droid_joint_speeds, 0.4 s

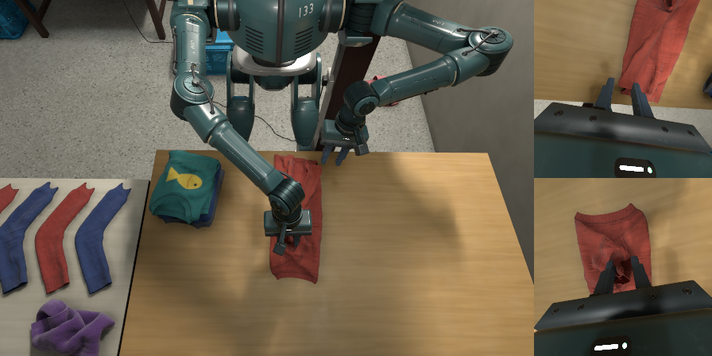R joints 93 -2 -110 49 -80 65 -129, 609 29 45, 21 9 -97, 1 -100 -9, 29. L joints 105 51 -105 126 -94 71 -106, 400 148 111, 21 -14 -97, -6 -99 13, 31. Torso joints 330. Base. Camera 817 -41 859, -43 2 -90, 0 100 2

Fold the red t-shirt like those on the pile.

[0.00, 0.00, 0.00, 0.00, 0.00, 0.00, -0.02, 1.00, 0.00, 0.00, 0.00, 0.00, 0.00, 0.00, 0.00, 0.72, 0.000, 0.000, 0.000, 0.000]
